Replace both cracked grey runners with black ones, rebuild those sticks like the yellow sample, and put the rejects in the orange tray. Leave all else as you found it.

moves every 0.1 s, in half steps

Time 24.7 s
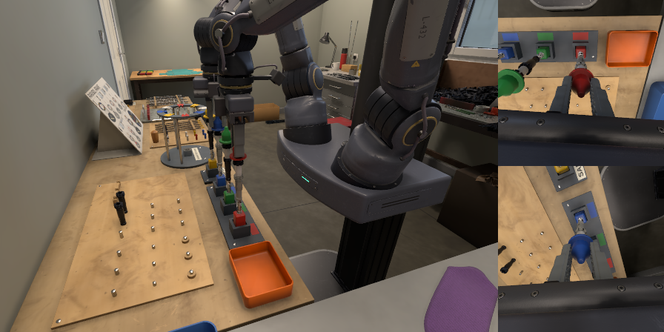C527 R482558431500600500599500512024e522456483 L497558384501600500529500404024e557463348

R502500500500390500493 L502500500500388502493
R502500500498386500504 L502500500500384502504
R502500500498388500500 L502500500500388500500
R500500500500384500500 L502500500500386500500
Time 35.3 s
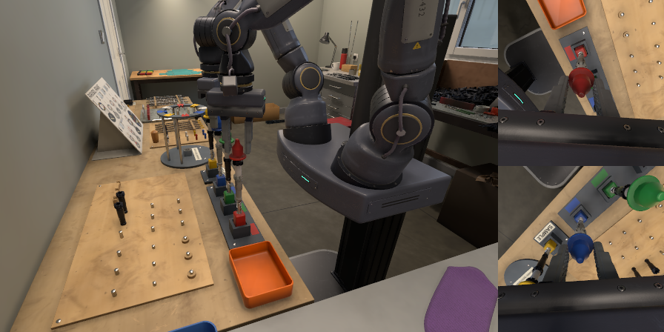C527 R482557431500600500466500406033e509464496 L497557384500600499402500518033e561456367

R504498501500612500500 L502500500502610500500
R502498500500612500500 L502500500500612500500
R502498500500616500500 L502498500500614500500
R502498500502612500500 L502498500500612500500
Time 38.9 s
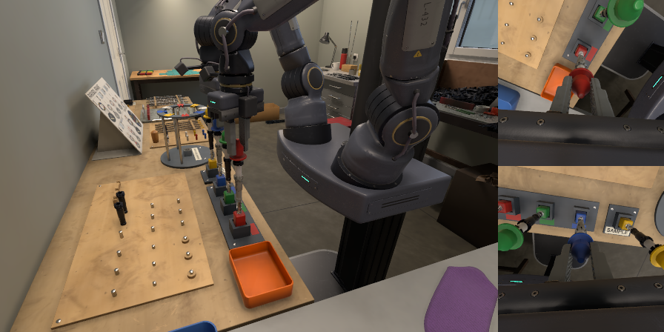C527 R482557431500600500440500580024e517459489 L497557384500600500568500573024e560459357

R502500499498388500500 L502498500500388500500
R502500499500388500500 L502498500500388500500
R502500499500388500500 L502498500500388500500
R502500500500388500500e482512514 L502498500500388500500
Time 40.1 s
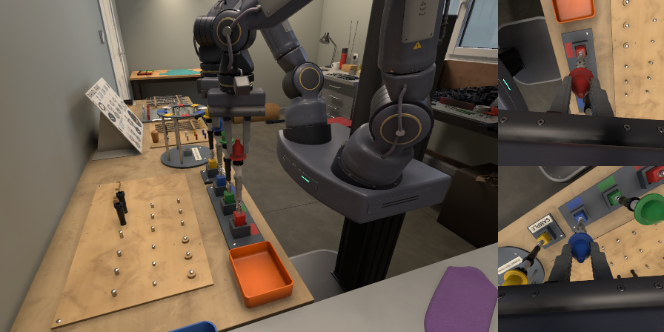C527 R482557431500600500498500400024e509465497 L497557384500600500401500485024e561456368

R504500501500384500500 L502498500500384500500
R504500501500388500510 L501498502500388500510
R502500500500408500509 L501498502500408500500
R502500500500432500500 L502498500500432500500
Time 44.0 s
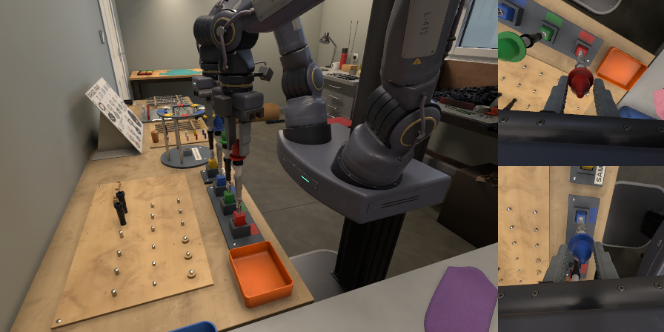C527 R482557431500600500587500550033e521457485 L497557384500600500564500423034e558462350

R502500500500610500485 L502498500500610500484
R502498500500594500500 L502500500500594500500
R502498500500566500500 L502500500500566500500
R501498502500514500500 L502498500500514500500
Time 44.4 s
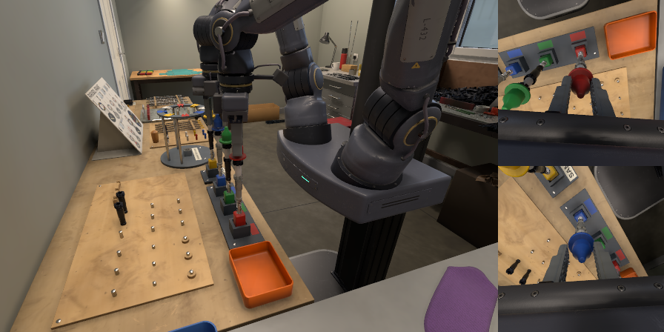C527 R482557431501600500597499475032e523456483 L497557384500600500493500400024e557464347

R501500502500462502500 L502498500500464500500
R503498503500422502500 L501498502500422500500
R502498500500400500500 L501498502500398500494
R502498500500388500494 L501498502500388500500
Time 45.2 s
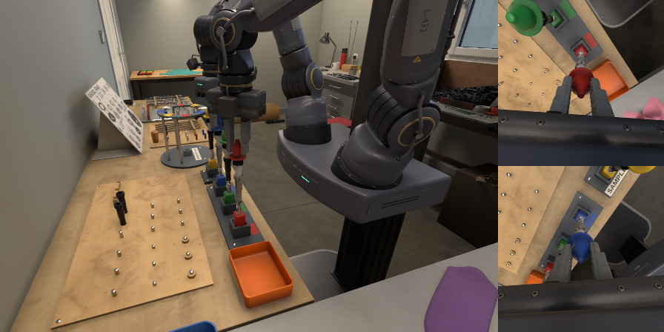C527 R482557431500600500550500586024e520458487 L497557384500600500594500466024e559461352

R500498500500388502500 L502498500500388500500
R502498500500386500500 L502498500500388500500
R502498500500386500500 L502498500500388500500
R502498500500388500500 L502498500500390500500
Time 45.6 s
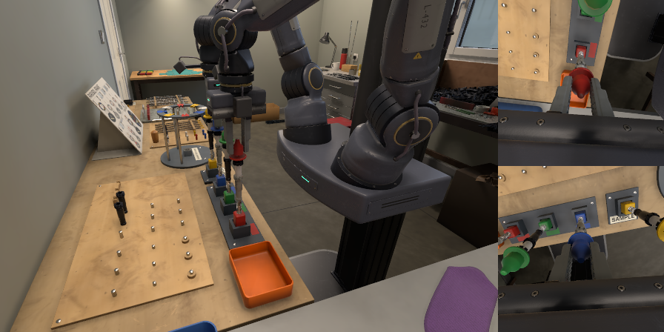C527 R482557431500600500481500598024e518459489 L497557384500600500593500536024e560459356

R502498500500388500500e484508515 L502498500500388500500
R502498500498390500500 L502498500500388500500
R502498500500388500500 L504498501500388500500
R502498499500388500500 L504498501500388500500
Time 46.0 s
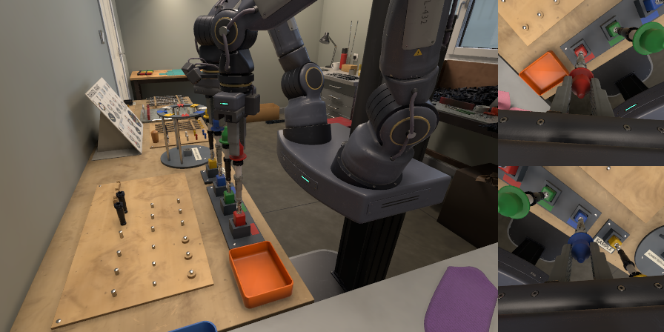C527 R482557431500600500410500543024e515460491 L497557384500600500527500596024e560458359

R502498499500390500500 L502498500500390500500
R502498500500390500500 L502498500500390500500
R502498500500388500500 L502498500500388500500
R502500500500388500500 L502498500500388500500
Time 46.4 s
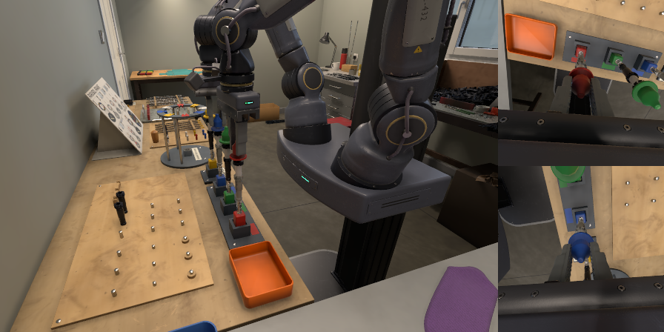C527 R482557431500600500403500474024e513462493 L497557384500600500458500591024e561457362

R502500500500390500500 L502498500500390500500
R504498501500406500500 L502498500500406500500
R504498501500432500500 L502498500500432500500
R502498500500462500500 L502498500500462500500
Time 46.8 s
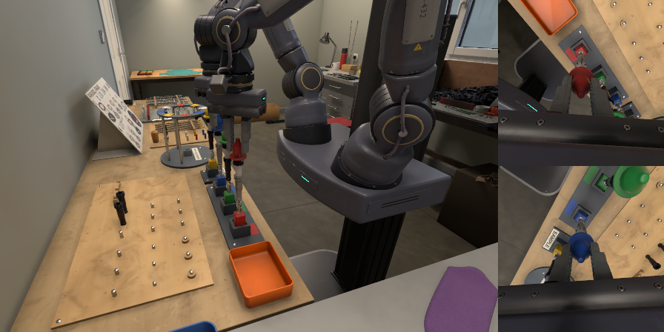C527 R482557431500600500449500414024e511463495 L497556384500600500406500535024e561456365

R502496500 L502496500
hold
hold
hold
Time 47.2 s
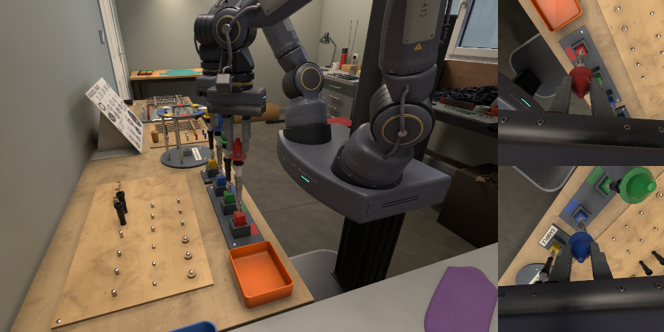C527 R482556431500600500454500411024e511463496 L498556384500600500404500529024e562456366

R502482500 L502482500
R500466502500504500500 L499466498500502500500
R491462504500516500500 L480470481500512500500
R476470504500528500500 L458488463500524500500
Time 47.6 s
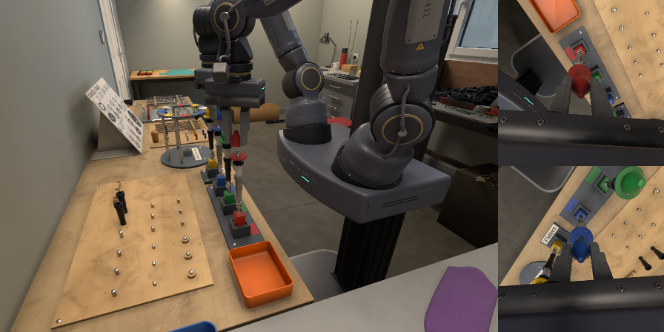C527 R481551432500600500450500413024e513462497 L496551382500600500406500533024e563456365

R463492507500534500500 L444520451500528500500
R456512510500538500500 L439546446500530500500
R456524510500538500500 L439560446500530502500
R457528508500538500500 L441562446500530502500
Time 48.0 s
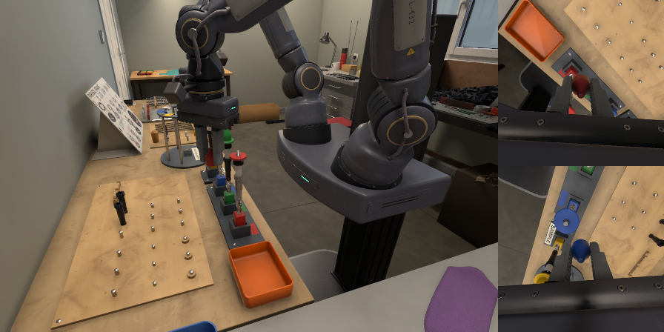C527 R472552433500600500429500430024e510463495 L483559371501600500415500553024e550460363

R459530508500538500500 L441562446500530502500
R459530508500538502500 L441562446500532502500
R460530511500538502500 L441562448500532502500
R461530509500538500500 L441562448500530502500
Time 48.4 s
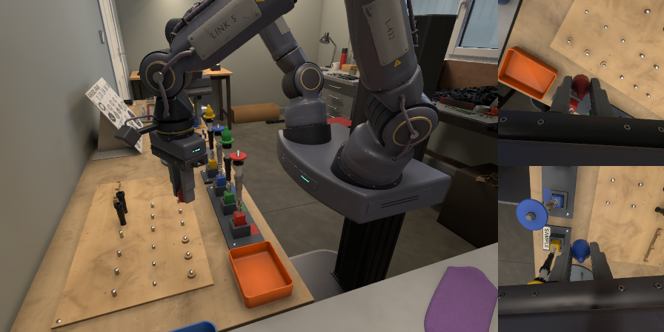C527 R464558435500600500414500450024e504466493 L471571361500600500427500569024e535470359

R459530508500538500500 L439562446498530500500
R459532508502538500500 L439562446500530500500
R460530511501538502500 L443564449500530502500
R461530509500538502500 L444568449500532502500
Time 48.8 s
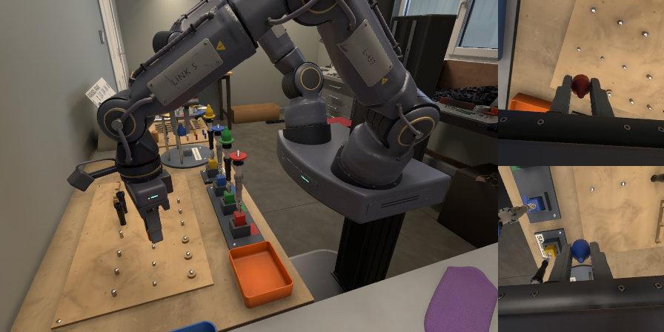C527 R454566437500600500402500480024e498470490 L456587348501600500447500585024e522485353

R461530509500538502500e467524492 L451574457500532502500
R458532510500540500500e466528489 L458582463500530502500
R459530508500538500500 L475582477500522502500
R461530507500536500500 L490574491500516502500
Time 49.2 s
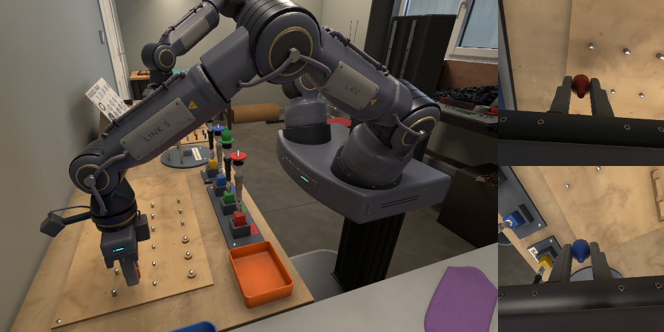C527 R446572438500600500400500505024e492475487 L448602341500600500464500593024e513502348

R461530509500538502500 L498554500
R460530511500538502500 L502534500
R461530509500538500500 L502514500
R459532508500538500500 L502504500
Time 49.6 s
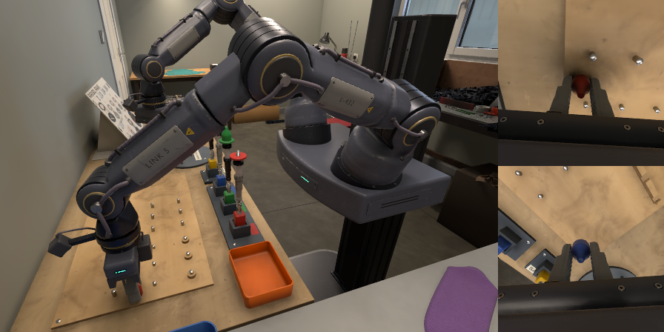C527 R436580440500600500407500536024e487480484 L447613340500600500469500595024e510507348

R459532508500538500500
R459530508500538502500
R458530510500538502500
R461532509500538502500
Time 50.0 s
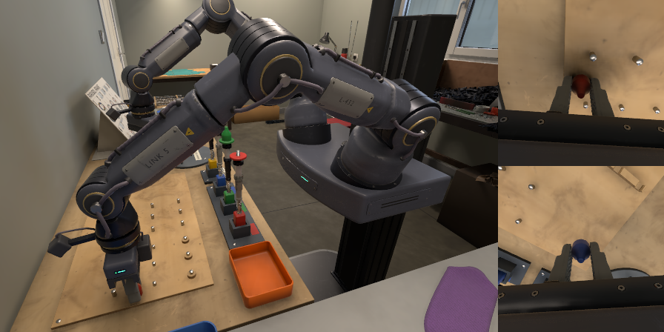C527 R428586442500600500418500558024e482486481 L447613340500600500469500595024e510507348

R463534509500538500500
R463534507500538500500
R465538508500538500500
R469542507500538502500
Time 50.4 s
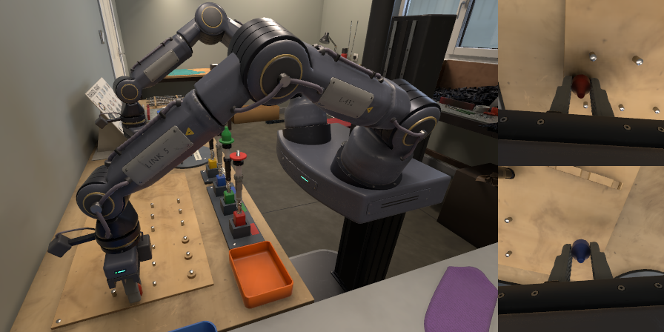C527 R418595444501600500441500581024e476494477 L447613340500600500469500595024e510507348

R476544506500538502500
R481546503500538502500
R489552503500532500500
R496554501500524500500
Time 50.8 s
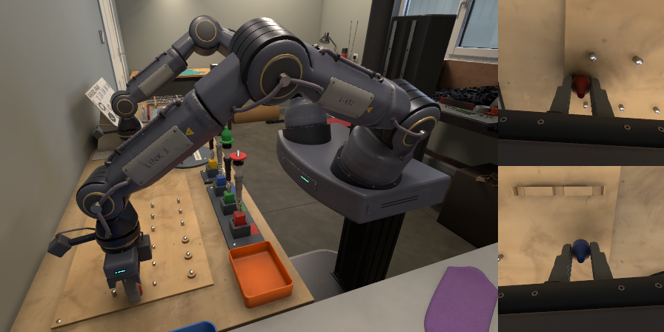C527 R414605445500600500464500593024e472502474 L447613340500600500469500595024e510507348

R500546502
R502534500
R502518500
hold
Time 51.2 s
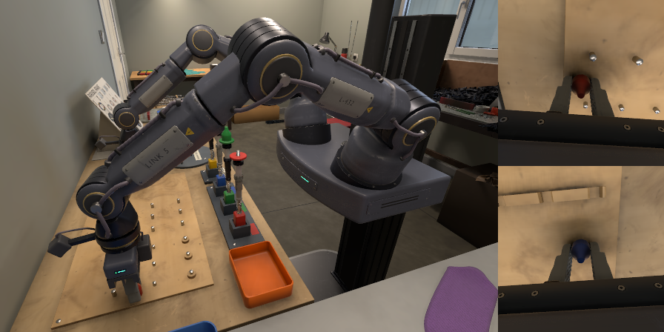C527 R413613445500600500469500595024e471507472 L447613340500600500469500595024e510507348

hold
hold
R502498500
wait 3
R502498500500500500511
hold
hold
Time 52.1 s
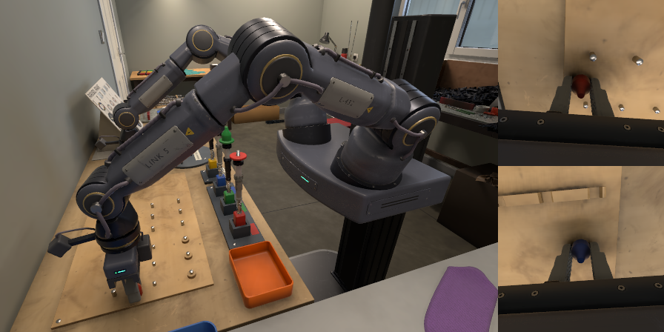C527 R413613445500600500469500595024e471507472 L447613340500600500469500595024e510507348

hold
hold
hold
R502494500
R502484500
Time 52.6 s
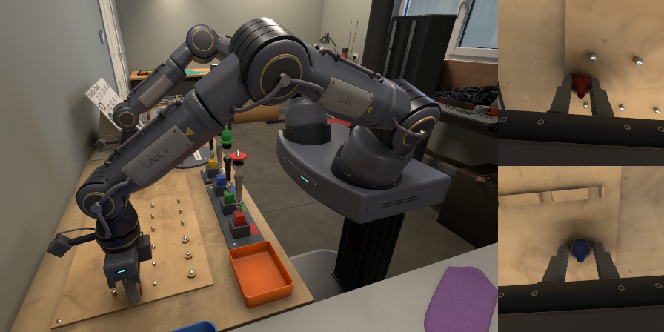C527 R413613445500600500469500595035e471507473 L447613340500600500469500595024e510507348

R502468499
R502450499
R509432498500500500517
R528414496
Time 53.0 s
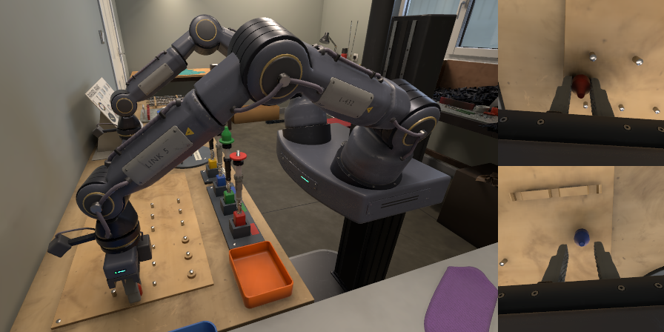C527 R415601444500600500469500595035e473501473 L447613340500600500469500595024e510507348

R549406492
R569412486
R580422485
R586428484
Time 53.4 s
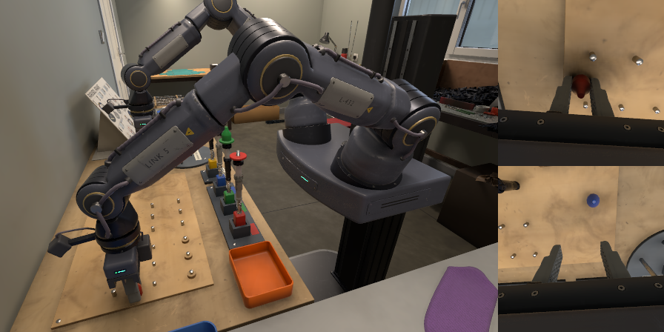C527 R429583442500600500469500595052e484483476 L447613340500600500469500595024e510507348

R591430483
R593432482
R593434482
R595438482
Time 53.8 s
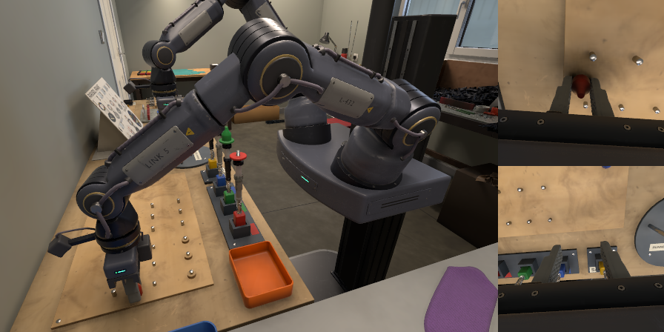C527 R448569438500600500469500595052e498469479 L447613340500600500469500595024e510508348

R597440483
R597442483
R597444481
R597448481
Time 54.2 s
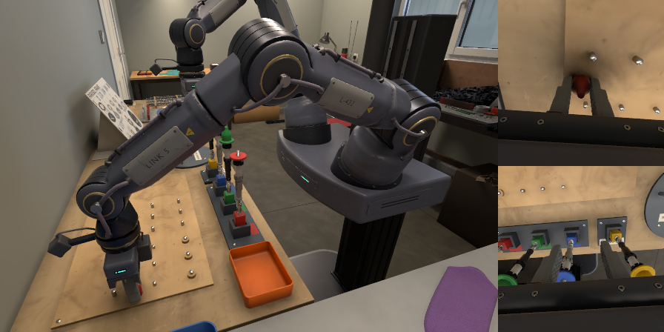C527 R469557434500600500469500595052e513460485 L447613340500600500469500595024e510508348

R591458481
R571478487
R549492492
R524500496
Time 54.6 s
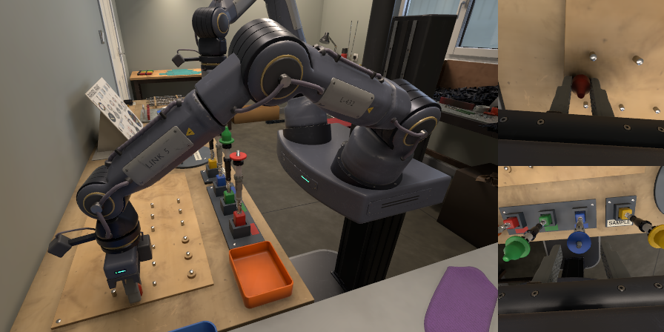C527 R482553431500600500469500595052e522457488 L447613340500600500469500595024e510508348

hold
hold
hold
R502514500
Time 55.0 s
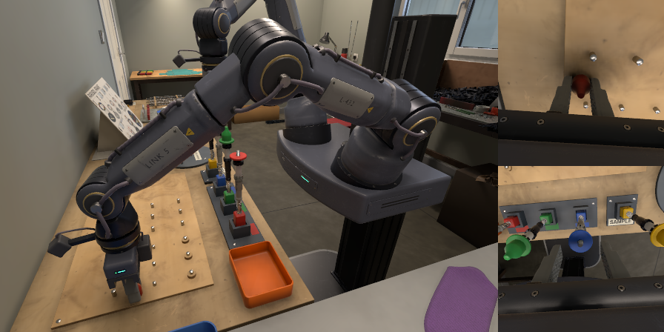C527 R482553431500600500469500595052e522457488 L447613340500600500469500595024e510508348

R504530499
R504534501
R502528500
hold
